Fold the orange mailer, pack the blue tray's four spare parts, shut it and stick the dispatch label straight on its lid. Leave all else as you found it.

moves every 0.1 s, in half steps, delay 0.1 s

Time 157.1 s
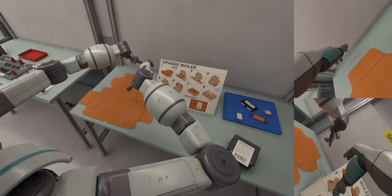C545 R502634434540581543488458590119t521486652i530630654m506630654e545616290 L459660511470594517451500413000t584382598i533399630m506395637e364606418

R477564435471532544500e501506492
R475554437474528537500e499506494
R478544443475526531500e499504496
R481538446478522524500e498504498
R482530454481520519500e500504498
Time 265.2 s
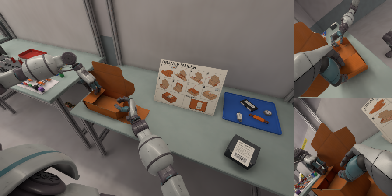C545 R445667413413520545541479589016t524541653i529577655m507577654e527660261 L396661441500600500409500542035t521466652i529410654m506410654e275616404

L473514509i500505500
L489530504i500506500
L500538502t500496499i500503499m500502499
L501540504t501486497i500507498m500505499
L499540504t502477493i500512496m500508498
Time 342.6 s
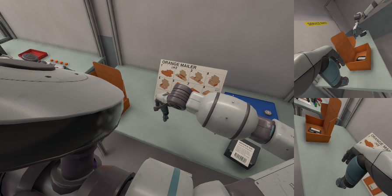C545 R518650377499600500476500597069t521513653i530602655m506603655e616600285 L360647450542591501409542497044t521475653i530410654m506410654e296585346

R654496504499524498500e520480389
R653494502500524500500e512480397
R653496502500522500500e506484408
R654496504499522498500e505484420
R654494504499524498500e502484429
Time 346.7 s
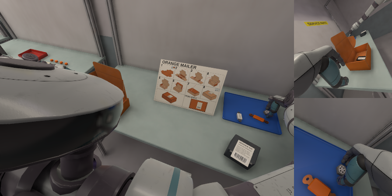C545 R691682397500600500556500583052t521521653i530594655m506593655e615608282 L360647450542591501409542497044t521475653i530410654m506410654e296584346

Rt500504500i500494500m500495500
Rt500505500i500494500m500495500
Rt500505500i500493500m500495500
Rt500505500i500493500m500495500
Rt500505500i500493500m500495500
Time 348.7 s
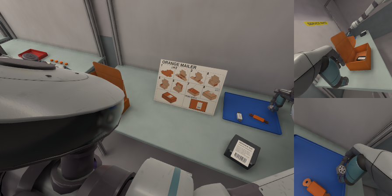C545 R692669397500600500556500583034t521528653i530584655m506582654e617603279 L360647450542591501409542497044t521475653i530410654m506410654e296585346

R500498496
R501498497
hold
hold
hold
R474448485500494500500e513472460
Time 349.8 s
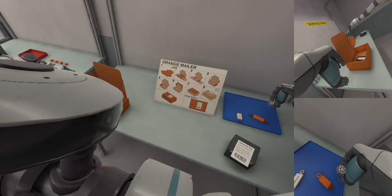C545 R677653390501600501549499587034t521528653i530584655m506582654e620595262 L360647449542591501409542497044t521475653i530410654m506410654e296585346

R348490476499482503500e502488428
R347486472499482503500e500484439
R345484473499480503500e499486452
R345490473499480503500e499490461
R345492477499480503500
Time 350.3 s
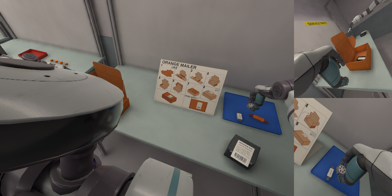C545 R639649384502600501534499594034t521528653i530584655m506582654e621592245 L360647450542591501409542497044t521475653i530410654m506410654e296584346

R345492479500480504500
R344494482497480503500
R344496486497480503500
R344500491499478503500e502502519
R343504495499476503500t503518497i499486496e503504532
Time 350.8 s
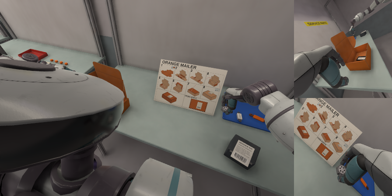C545 R599647379501600500517500598034t521528653i530584655m506582654e621592241 L360647450542591501409542497044t521475653i530410654m506410654e296585346

R342504498499476503500e503506547
R342506498499476503500e501514558
R344504497501478502500e499514568
R344506497499478503500e497514580
R346506496498476501500e495516589
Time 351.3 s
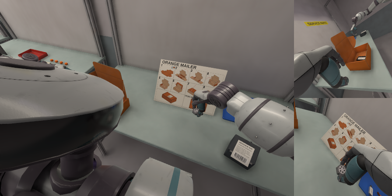C545 R559649378501600500497500600034t521528654i530584655m506581654e621595254 L360647450542591501409542497044t521475653i530410654m506410654e296585346

R344504497500476500500e489520601
R344506497501478502500e480522611
R346504496499478503500e471522621
R346506496498476501500e462524629
R346506496500476500500e451524634
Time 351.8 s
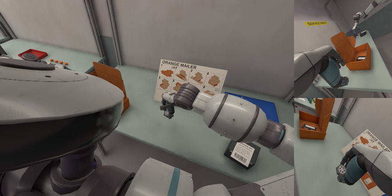C545 R518650377500600500477500597034t521528654i530584655m506581654e617600281 L360647450542591501409542497044t521475653i530410654m506410654e296585346

R347504498501476502500e438522635
R345504499501478502500e428522637
R346504507501480502500e414522639
R349506519501482502500e400518637
R354506541501488502500e388516630
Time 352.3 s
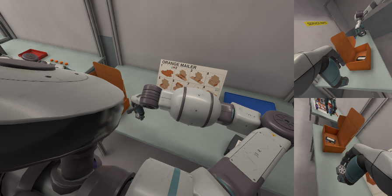C545 R478651377500600500458500591034t521528654i530584655m506581654e599605318 L360647450542591501409542497044t521475653i530410654m506410654e296585346

R360506560500494500500e381514623
R366506573e375512610
R369508580501502502500e373510596
R374508587501518502500e365512586
R380512591503538501500e351516579
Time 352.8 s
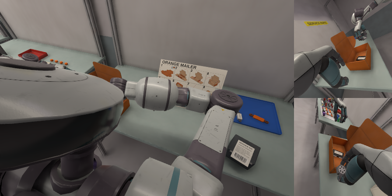C545 R442653392501600499453501588034t521528654i530584655m506581654e568608349 L360647450542591501409542497044t521475653i530410654m506410654e296585346

R393516590503560501500e345516569
R405518588504574500500e342514557
R416516588504582500500e334514545
R422516583504582498500t504518496m501496499e333494537
R433516572504574498500e351472527
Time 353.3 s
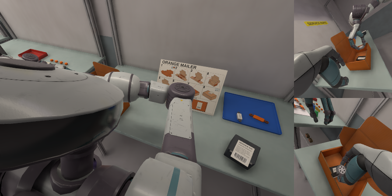C545 R414657415499600498503502600034t521528654i530584655m506581654e527612366 L360647450542591501409542497044t521475653i530410654m506410654e296585346

R447512560504558498500e374478515
R472504536504534498500e428490505
R493502514504514500500
hold
hold
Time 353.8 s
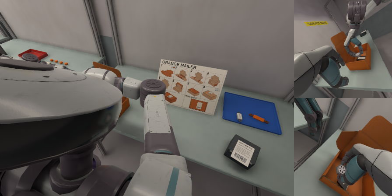C545 R402660427500600499544501590034t522528654i530584655m506581654e501608369 L360647450542591501409542497044t521475653i530410654m506410654e296585346

hold
hold
R501500502
hold
R503500501
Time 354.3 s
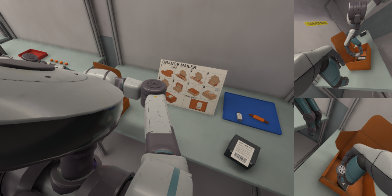C545 R403660428499600500544500590034t522528654i530584655m506581654e501609369 L360647450542591501409542497044t521475653i530410654m506410654e296585346

hold
hold
hold
R510532519
R520566537
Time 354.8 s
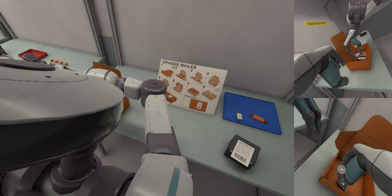C545 R403660428499600500544500590034t522528654i530584655m506581654e502609369 L360647450542591501409542497044t521475653i530410654m506410654e296585346

R522588536e503538492
R513590520500500500500e501534491
R506574508e499532492
R501552502t501518496i498486496m500497499e498538490
R500526500e497530493
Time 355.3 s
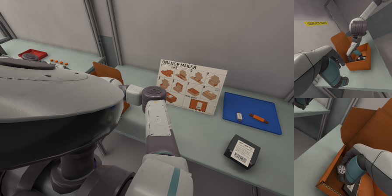C545 R407680434500600500544500590034t522528654i530584655m506581654e502617367 L360647450542591501409542497044t521475653i530410654m506410654e296585346

Re498516496
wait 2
Rt502514497i500490497
Rt501505499i500497499m500499500
Rt500499500i500501500m500501500
hold
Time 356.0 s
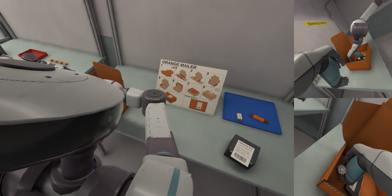C545 R407682434500600500545500590035t521527653i529584655m506581654e502621366 L360647450542591501409542497044t521475653i530410654m506410654e296585346

Ri500501500m500501500
Rt500499500m500502500
Rt500497500i500503500m500504500
Rt500494500i500508500m500509500
Rt500492500i500512500m500511500
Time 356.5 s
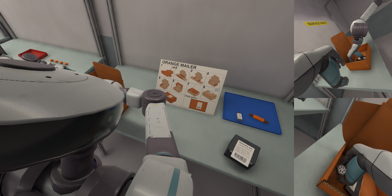C545 R407682434500600500545500590040t521525654i529586655m506584655e502621366 L360647450542591501409542497044t521475653i530410654m506410654e296585346

Rt500495500i500511500
Rt501499500
Rt501502500i501501500
Ri501497500
hold
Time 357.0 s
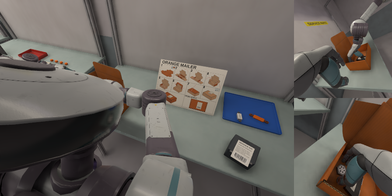C545 R407682434500600500545500590057t521520654i530599655m506595655e502621366 L360647450542591501409542497044t521475653i530410654m506410654e296585346

R500494500i500497500
R500462500
R498426496
R487400471500496500500e506452513
R484398442500488500500e515452511
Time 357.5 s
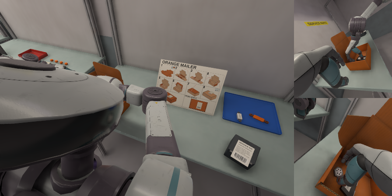C545 R406672433500600500544500590055t522520654i530595655m506595655e502618367 L360647450542591501409542497044t521475653i530410654m506410654e296585346

R511422428499466498500e567462504
R548454423499442498500e619478495
R575476422497426499500e660482482
R584482423496422502500e667486468
R590482420496422502500e669486454
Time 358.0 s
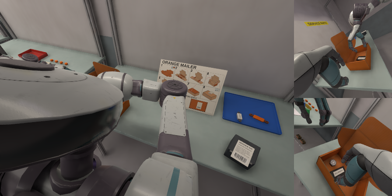C545 R415657415501600501502499600055t522520654i530595655m506595655e524609367 L360647450542591501409542497044t521475653i530410654m506410654e296585346

R593484417496424502500e666488440
R605486414498442501500e657488429
R616490415496464502500e646490420
R623494417496482502500e637494413
R627496420e627496404
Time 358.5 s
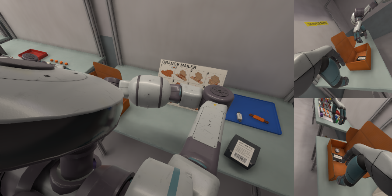C545 R441653393500600502454499589055t522520654i530595655m506595655e564605352 L360647450542591501409542497044t521475653i530410654m506410654e296584346

R629496425496498500500e625490394
R634494436496496500500e620486379
R640496455497492499500e616480365
R646496475497490499500e608472356
R650498490496488500500e597470350
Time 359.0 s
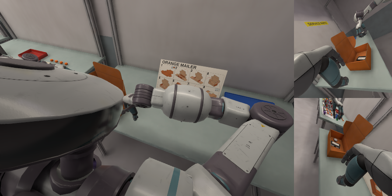C545 R476652377500600502449498586055t522520654i530595655m506595655e597603322 L360647450542591501409542497044t521475653i530410654m506410654e296584346

R650496499496486500500e579470353
R649496503497486499500e562472360
R649496503498486501500e549476366
R649496503498486501500e537480378
R648496504500486500500e524482394
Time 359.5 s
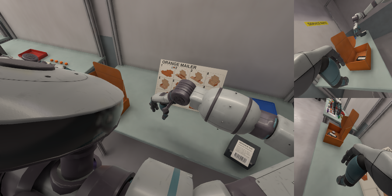C545 R514650377500600500439499579055t522520654i530595655m506595655e616596285 L360647450542591501409542497044t521475653i530410654m506410654e296585346

R648496504499486498500e517488408
R648496504497486499500e512492421
R648496504498486501500e507496434
R648496504500486500500e504496448
R648496504499484498500e503496462
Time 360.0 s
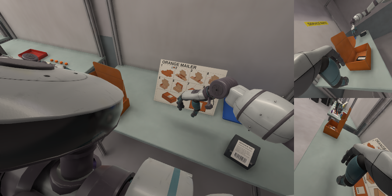C545 R553649378499600500429499570055t522520654i530595655m506595655e621593261 L360647450542591501409542497044t521475653i530410654m506410654e296584346

R648496504499484498500e501498478
R648494504499486498500e500500489
R648498504497486499500e500502500
R647500507497484499500e499504518
R646506511498480496500e499502538
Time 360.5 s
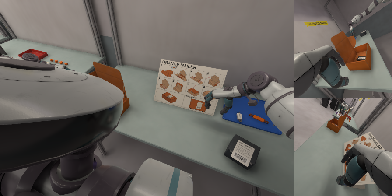C545 R591648378498600501420498560055t522520654i530595655m506595655e621593254 L360647450542591501409542497044t521475653i530410654m506410654e296585346

R644512521498476496500
R640520527498472496500
R632528533498472496500
R624534536498472496500
R602550539497478497500e471512621
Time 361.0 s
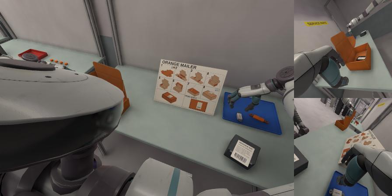C545 R628652384498600501408498540055t522520654i530595655m506595655e619596270 L360647450542591501409542497044t521475653i530410654m506410654e296585346

R578570540496486495500e466516619
R546560530
R518532516
hold
hold
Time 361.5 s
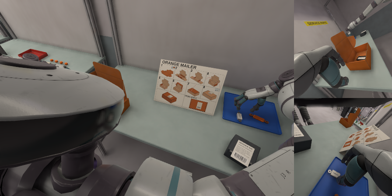C545 R642664391499600500405499532055t522520654i530595655m506595655e613600293 L360647450542591501409542497044t521475653i530410654m506410654e296585346

hold
hold
R499502503500500500500
R499502503
R501500502
